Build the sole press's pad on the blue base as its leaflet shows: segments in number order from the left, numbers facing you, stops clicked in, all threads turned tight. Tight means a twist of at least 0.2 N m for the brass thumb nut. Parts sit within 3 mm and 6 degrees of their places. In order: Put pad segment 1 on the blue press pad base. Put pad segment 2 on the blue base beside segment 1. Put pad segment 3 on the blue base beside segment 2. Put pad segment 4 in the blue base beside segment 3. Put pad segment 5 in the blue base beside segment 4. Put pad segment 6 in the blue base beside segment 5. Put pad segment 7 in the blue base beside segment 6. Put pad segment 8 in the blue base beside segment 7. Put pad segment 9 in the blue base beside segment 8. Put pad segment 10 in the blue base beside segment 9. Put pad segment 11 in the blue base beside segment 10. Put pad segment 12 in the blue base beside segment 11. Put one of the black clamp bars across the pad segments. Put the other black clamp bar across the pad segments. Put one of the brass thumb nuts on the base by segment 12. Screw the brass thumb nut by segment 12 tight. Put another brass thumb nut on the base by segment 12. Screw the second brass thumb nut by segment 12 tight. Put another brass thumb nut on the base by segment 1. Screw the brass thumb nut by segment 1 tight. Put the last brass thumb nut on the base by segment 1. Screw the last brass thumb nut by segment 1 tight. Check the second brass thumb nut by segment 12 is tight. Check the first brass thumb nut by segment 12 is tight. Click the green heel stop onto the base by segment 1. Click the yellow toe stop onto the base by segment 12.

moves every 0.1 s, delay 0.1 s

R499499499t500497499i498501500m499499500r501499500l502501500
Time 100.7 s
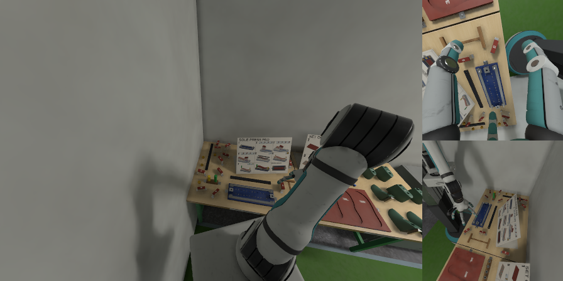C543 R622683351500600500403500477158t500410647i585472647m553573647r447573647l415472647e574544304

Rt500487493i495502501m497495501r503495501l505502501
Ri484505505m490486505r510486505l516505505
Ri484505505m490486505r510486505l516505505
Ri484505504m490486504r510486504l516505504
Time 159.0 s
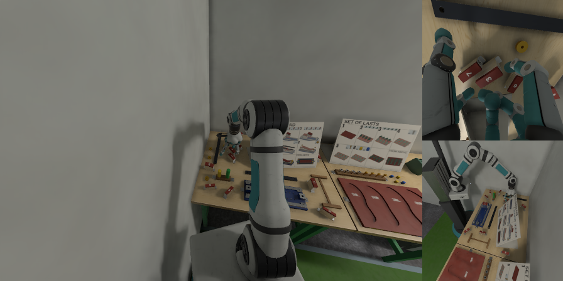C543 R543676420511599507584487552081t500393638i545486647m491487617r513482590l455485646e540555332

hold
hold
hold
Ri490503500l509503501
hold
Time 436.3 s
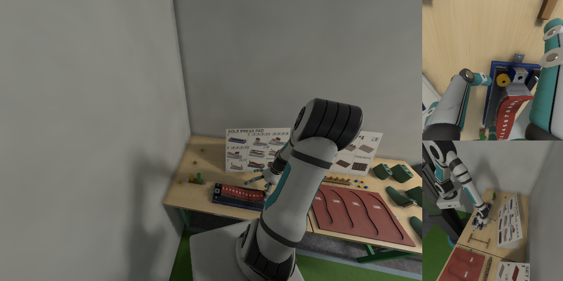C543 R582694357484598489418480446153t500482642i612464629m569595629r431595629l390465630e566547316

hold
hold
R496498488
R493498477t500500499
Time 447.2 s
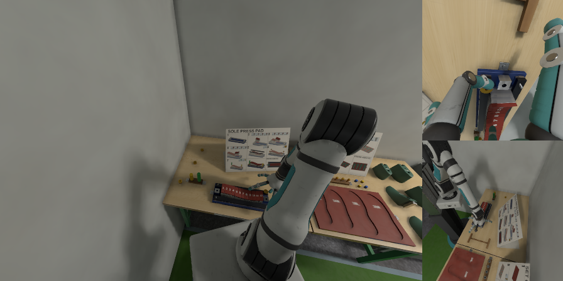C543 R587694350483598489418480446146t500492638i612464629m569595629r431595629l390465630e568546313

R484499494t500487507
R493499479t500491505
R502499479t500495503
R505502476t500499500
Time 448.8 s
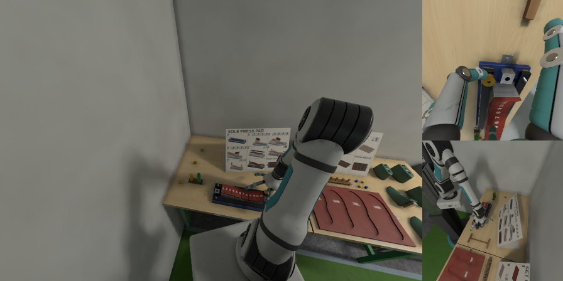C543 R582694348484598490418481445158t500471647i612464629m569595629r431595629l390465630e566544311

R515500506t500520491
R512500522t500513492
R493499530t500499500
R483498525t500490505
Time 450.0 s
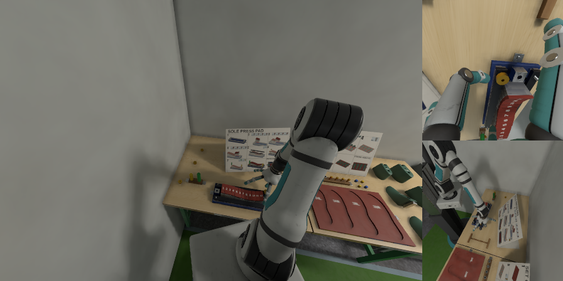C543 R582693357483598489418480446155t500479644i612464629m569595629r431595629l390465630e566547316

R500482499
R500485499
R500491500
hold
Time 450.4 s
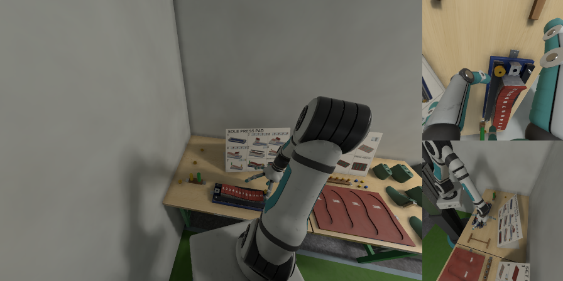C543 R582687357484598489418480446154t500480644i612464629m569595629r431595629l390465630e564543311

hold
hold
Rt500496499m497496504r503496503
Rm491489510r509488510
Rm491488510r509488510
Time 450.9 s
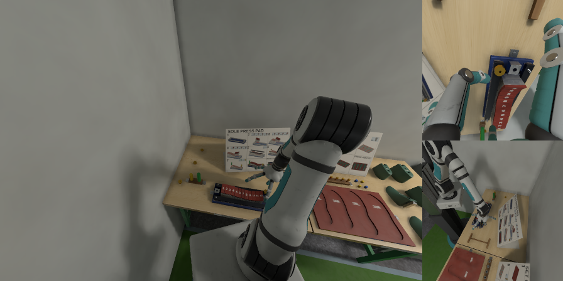C543 R582687357483598489418480446152t500478644i612464629m568593631r432593631l390465630e563543311

Rm491488509r509488509
Rm491487508r509487508
Rm491487507r510487507
Rt500499501m490486507r510487507
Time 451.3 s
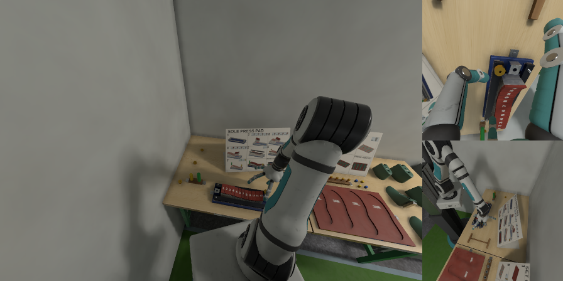C543 R582687357483598489418480446129t500476643i612464629m557578643r443578642l390465630e563543311

Rm490486505r510486505
Rt500498502m490486505r510486505
Rt500497502m490486504r510486504
Rt500497502m490486502r510486502
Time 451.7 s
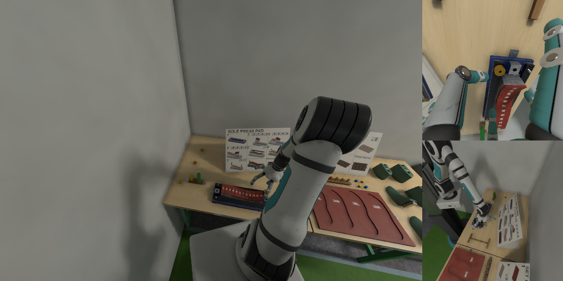C543 R582687357483598489418480446103t500474645i612464629m545562649r455562649l390465630e563543311

Rm490486502r510486502
R500498499500501500500m490486501r510486501
R500489499499506499500m490486500r510486500
R501478499498512497500m490486499r510486499
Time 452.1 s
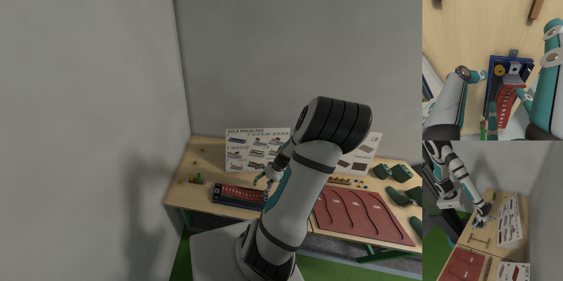C543 R582686357483598489417480448078t500472646i612464629m533546652r467546651l390465630e563543311

R500469498496522495500m490486498r510486498
R500465497495529494500m490487497r510487497
R501468495495529495500m491488496r509488496
R501476494496526495500
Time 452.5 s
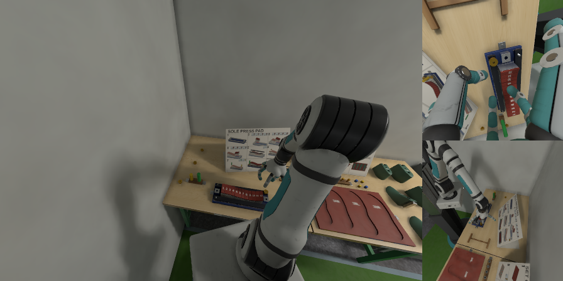C543 R583672356487599489403485481052t500472647i612464629m521530649r479530649l390465630e558538302

R502490492496522496500
R502505491497520496500
R503520493496525495500
R502530495496531493500
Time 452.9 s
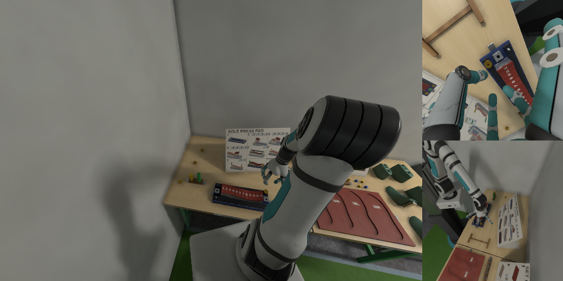C543 R584671353490599488402492516042t500472646i612464629m517524647r483524646l390465630e556536297

R501535497497533493500
R500536498497530493500
R500531499498521495500
R500525500499512497500
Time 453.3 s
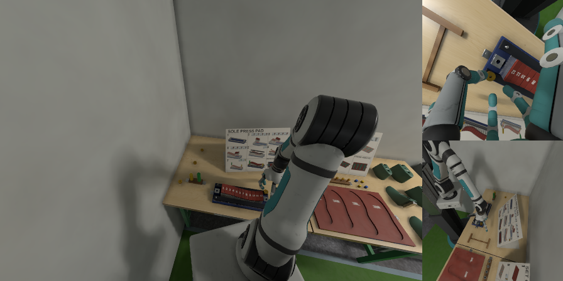C543 R584686352493599486419503559042t500472646i612464629m517524647r483524646l390465630e560541307

R500518499500505498500
R500514499
R500511499
R500508499
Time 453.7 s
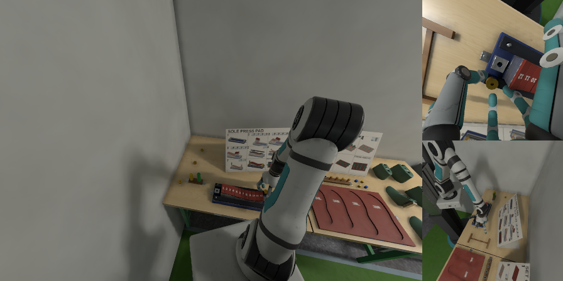C543 R584694352495599486424505564042t500472646i612464629m517524647r483524646l390465630e563545314

R500504499
hold
hold
hold
Rt500503500i501500500m498497500r502497500l497499499
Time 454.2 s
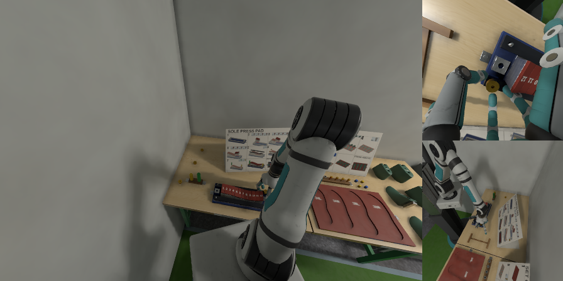C543 R584696352495599486424505564042t500472646i612464629m517524647r483524646l390465630e564546315

Rt500507500m496494500r504494500
Rt500510500m494491500r505492500
Rt500511500m493490500r506491500
Rt500506500m496495500r504495500
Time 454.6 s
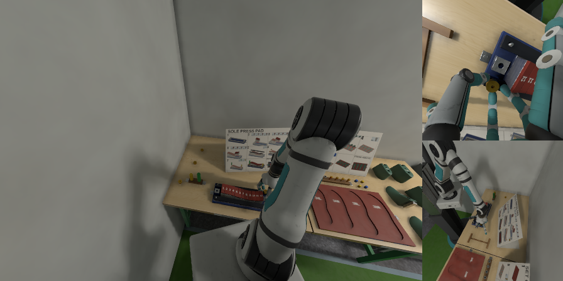C543 R584696352495599486424505564028t500479647i613464629m513518647r487518647l387463629e564546315

Rt500506496i498500502m497496496r503496497l501500501
Rt500515489i495501504m492489490r508490491l503501503
Rt500524481i494502505m487482484r512483485l506502505
Rt500525482i494502505r512483486l508502507
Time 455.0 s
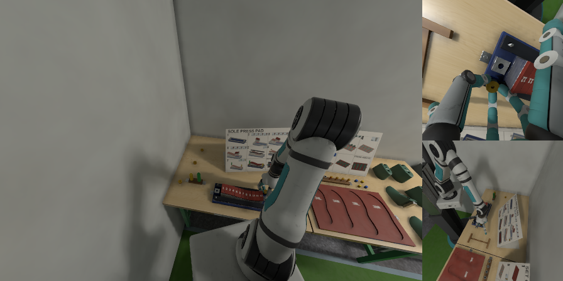C543 R584696352495599486424505564020t500482646i610464632m510514645r490515645l389464631e564546315

Ri494502505m488482487r512482487
Rt500524484i494502505m489482488l506502505
Ri494502505l505502504
Ri494502504l504502503
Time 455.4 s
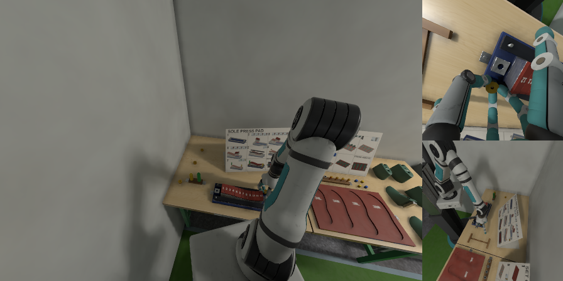C543 R584696352495599486424505564019t500482645i603466637m509514645r490515645l397466637e564546316

hold
hold
Ri496501502m490482487l502500501
Ri495502503r511482487l503500501
hold
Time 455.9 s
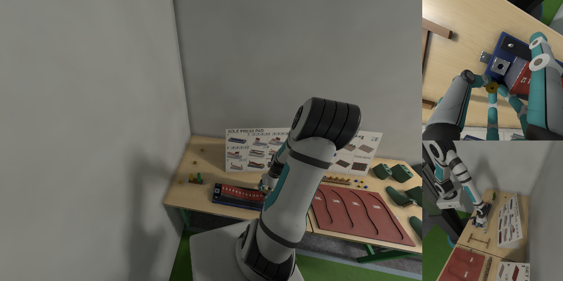C543 R584696352495599486424505564019t500482645i597469642m509514645r490515645l401468640e564546315

Ri496501502l503501502
Rl505502503
hold
Ri509497494l494498495
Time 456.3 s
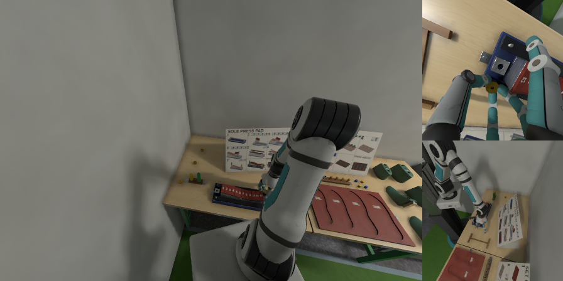C543 R584696352495599486424505564019t500482645i592470644m509514645r490515645l405469643e564546315

Ri511497493
Ri511497493l490497493
Ri510497492l489497492
Ri509497493l489497491
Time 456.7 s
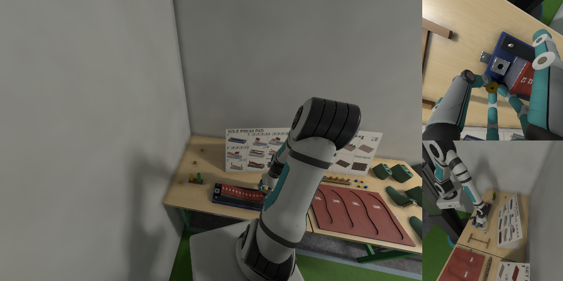C543 R584696352495599486424505564019t500482645i602467638m509514645r490515645l398467637e564546315

Ri508497492
hold
Ri503499497
hold
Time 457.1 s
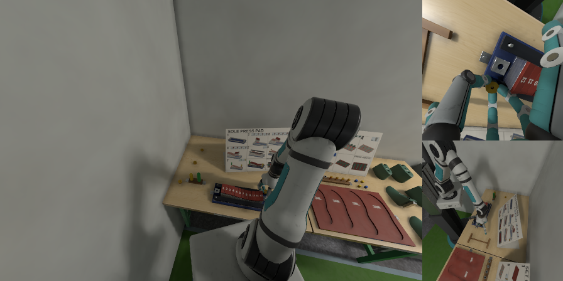C543 R584696352495599486424505564019t500482645i610464630m509514645r490515645l389464629e564546315

hold
R500498501500508500500
R501498501500515500500
R501497500501518500500
R500497500501518500500
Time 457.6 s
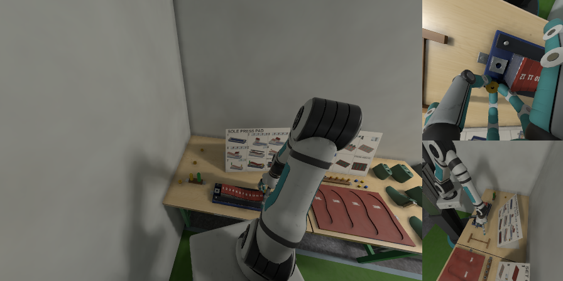C543 R584696352492599487434505575019t500482645i611464629m511512645r491515645l389464629e565546315

R500498500500518500500
R500498500500518500500
R500497500500518500500
R500497499500518500500
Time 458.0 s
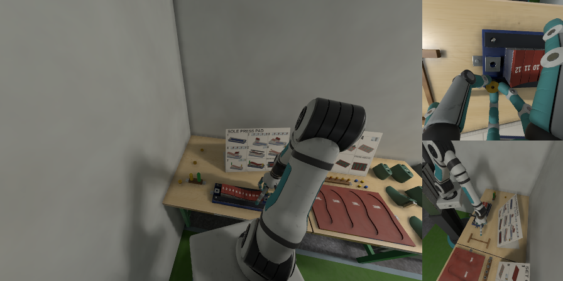C543 R584696352489599490457505590019t500483645i611464629m514510645r493515644l389464629e565546315

R499498499500518500500
R499498499500518501500
R499497499500518501500
R498497500500518500500
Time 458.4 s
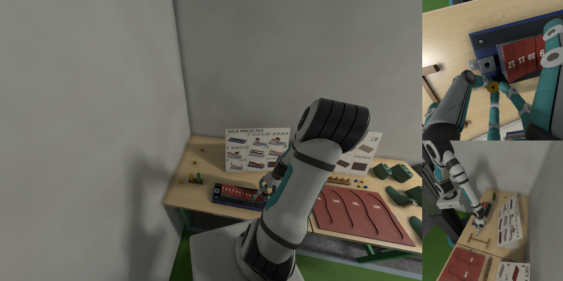C543 R584696352487599493482505598019t500483645i611464629m516509645r494516644l389464629e566546314

R498498500500519500500
R498498500501519500500
R498497500501518500500
R498497500500519500500
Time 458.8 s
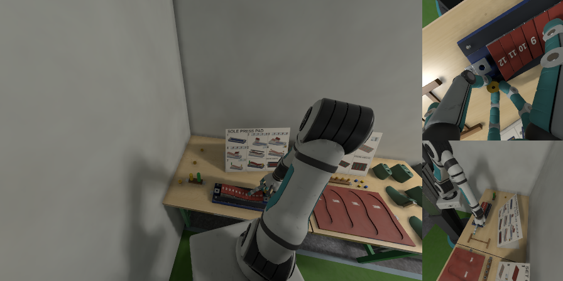C543 R584696352486599497508504600019t500483645i611464629m517508645r495516644l389464629e567545313

R498498500500519501500
R499497501500517501500
R501497500500511500500
hold
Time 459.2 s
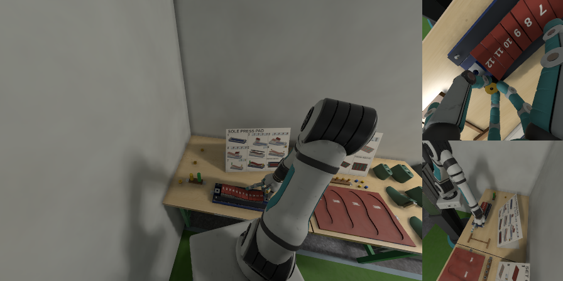C543 R584696352485599500533505594017t500484644i611464629m514505643r495517644l389464629e567545311

hold
Rt500506494m500503498r499498497
Rt500491498m504506500r496506500
hold
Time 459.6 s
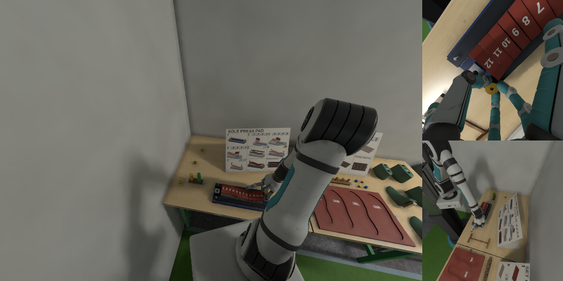C543 R584696351485599500535505594019t500484644i611464629m515507643r495519644l389464629e567545311

Rt500490497m504506499r495505499
Rt500491501m503506499r495505499
Rt500494504m501509501r492505502
Rt500497505m501512504r493502504
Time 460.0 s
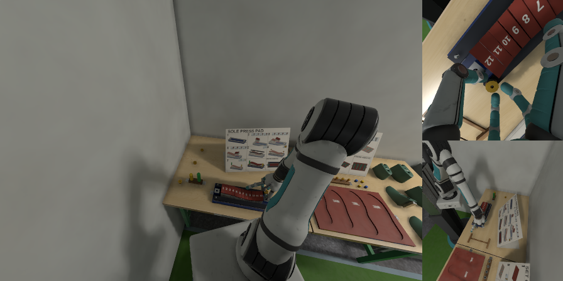C543 R584696352485599500535505594036t500472642i611464629m519513642r489524642l389464629e567544311

Rm500510504
Rm500506503r497499502
Rt500500501
Rt500500502
hold
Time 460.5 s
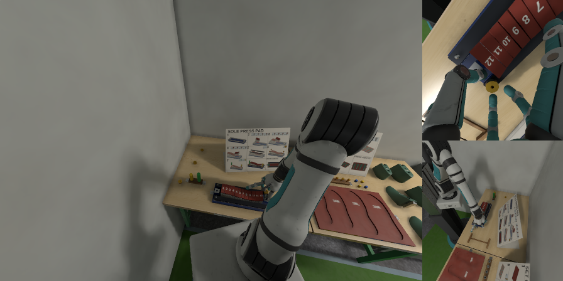C543 R584696352485599500535505594045t500470646i611464629m519525646r482526647l389464629e567544311

R500499500t500499502
R500491500t500498501
R500484499t500497500
R500487499t500499499m499500500r500499500
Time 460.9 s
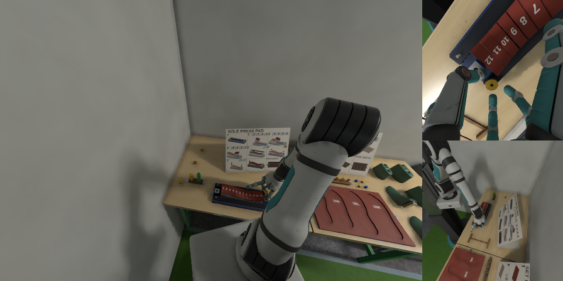C543 R584693352485599500534505594046t500469648i611464629m519525646r482526647l389464629e566544309

Rt500500499
R500499500t500501499
hold
Rt500503500m498498500r501498500
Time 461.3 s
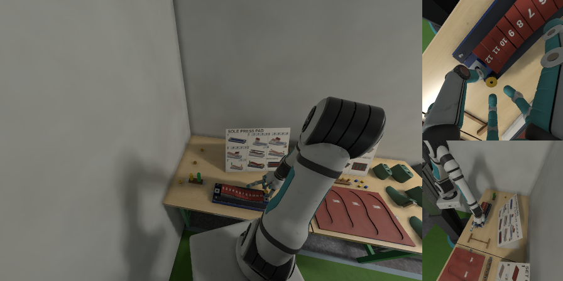C543 R584691352485599500535505594045t500469647i611464629m518525646r482525647l389464629e565542307

Rt500502500
hold
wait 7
R497492501501499500500
R494486503501497500500
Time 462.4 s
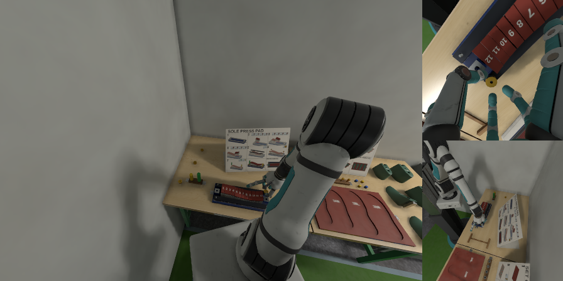C543 R584691352485599500534505594041t500471647i611464629m517523646r483523647l389464629e565542307

R492484504501494500500
R490485505501493500500
R489487505501492500500
R487489505501492500500
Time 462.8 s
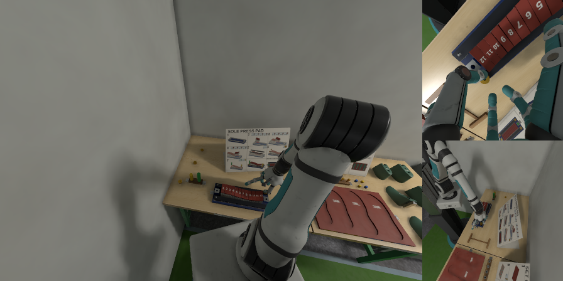C543 R580684354485599501526503596041t500471647i611464629m517523646r483523647l389464629e560539303

R483491506501491500500
R477492508502489499500
R465492513502485499500
R455491517503481499500
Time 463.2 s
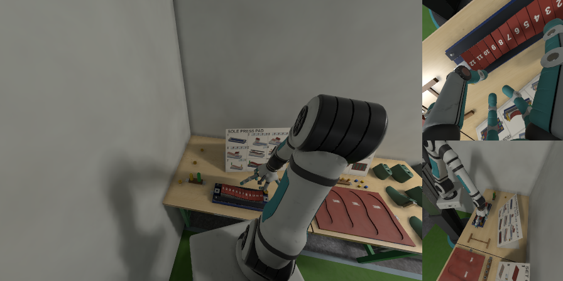C543 R571680358486599501510501599041t500471647i611464629m516523646r483523647l389464629e555537301

R448492520503479498500
R445494521503478498500
R444495521502478498500
R444495521502479498500
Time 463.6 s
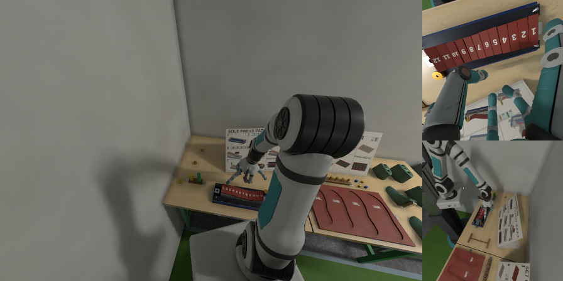C543 R548677367490600500478497597041t500471647i611464629m516523646r483523647l389464629e547537301

R444496521502479499500
R445496521502479499500
R445497523502479498500
R445498524502478498500
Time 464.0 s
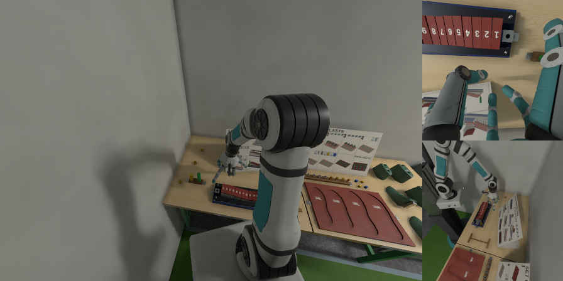C543 R524676376494600500448497585041t500471647i611464629m516523646r483523647l389464629e539538306

R447499526501477499500
R449500528501476499500
R452502531501475499500
R456504535501475499500
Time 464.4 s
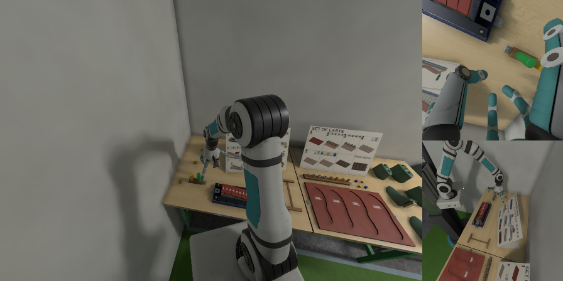C543 R500676388498600500421498561041t500471647i611464629m516523646r483523647l389464629e528544315

R462507541501474499500
R469510545501472499500
R481513549501472499500
R492516552501473500500
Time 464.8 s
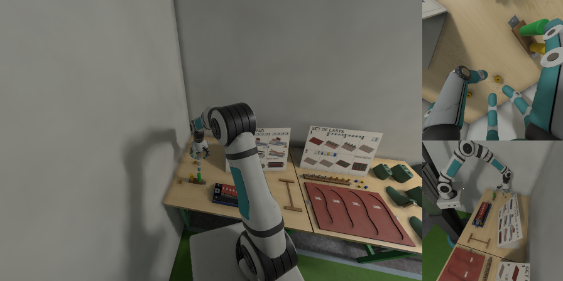C543 R484680407500600500403500524041t500471647i611464629m516523646r483523647l389464629e519556329

R502519554501475501500
R508520553501476501500
R508518547501479500500
R507515540501482500500
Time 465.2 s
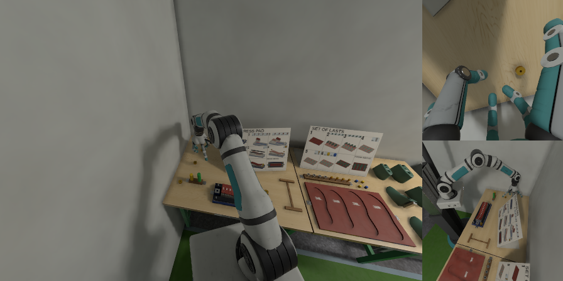C543 R484688430500600499401500486041t500471647i611464629m516523646r483523647l389464629e516576344

R504512529501486501500
R503508519501491501500
R502503509501495500500
hold
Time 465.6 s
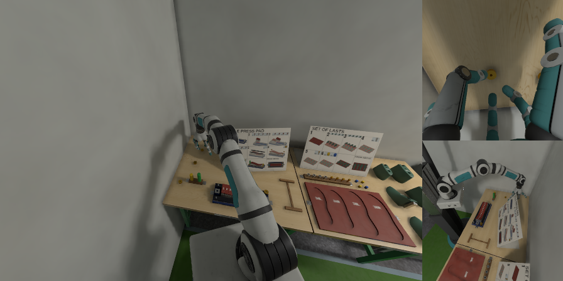C543 R485694442500600500406500467041t500471647i611464629m516523646r483523647l389464629e516592352

hold
hold
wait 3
R502498499
hold
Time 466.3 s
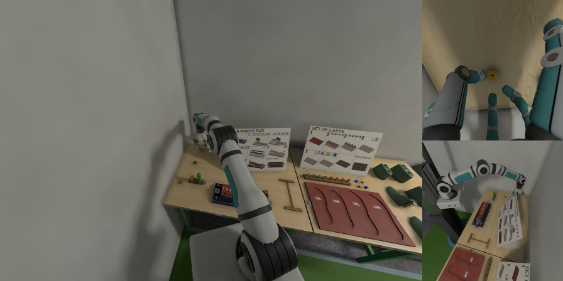C543 R485694442500600500406500467041t500471647i611464629m516523646r483523647l389464629e516593352

hold
hold
R502511499
R503523499
R502525500
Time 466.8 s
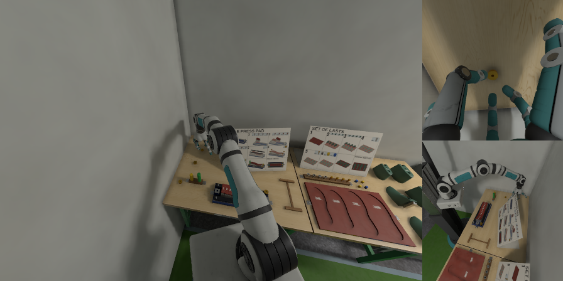C543 R486695442500600500406500467041t500471647i611464629m516523646r483523647l389464629e516593352

R501517500
R501509499
hold
R501499499
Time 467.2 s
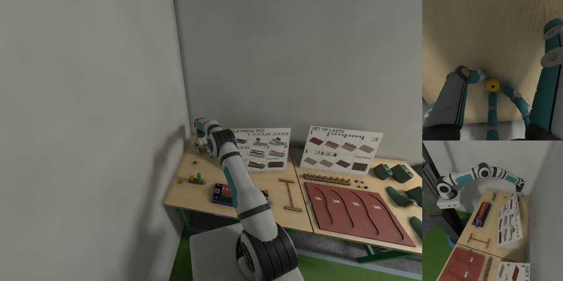C543 R486704442500600500406500467041t500471647i611464629m516523646r483523647l389464629e516599354

hold
Rt500502500i501500500m499499500r501499500l499499500
Rt500506500m497496500r503496500
Rt500509500m495494500r505493500
Rt500511500m494492500r507491500
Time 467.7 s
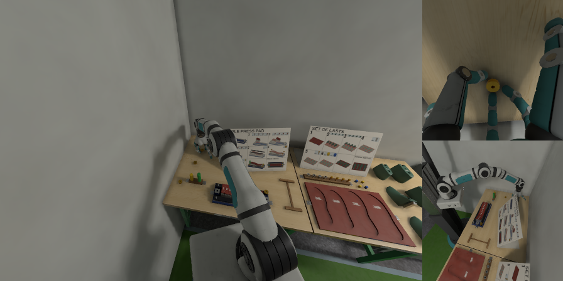C543 R486704442500600500406500467038t500473647i613464629m516522646r484522647l387463629e516599354

Rt500506500m497496500r503496500
Rt500504500m497496500r503496500
Rt500504497m498497498r502497498
Rt500511494i496501504m494492495r506492495l504501503
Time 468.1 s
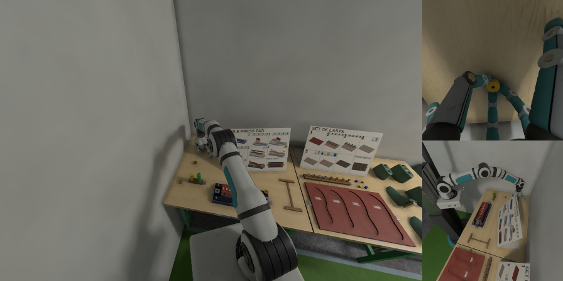C543 R486704442500600500406500467023t500481647i612464629m512516647r489516647l387463629e515599354

Rt500517489i494502505m491488491r509488491l506502505
Rl506502505
Rt500518489i494502505m490486491r510487491l506502505
Rt500514492i494502505m492489493r508489493l506502505
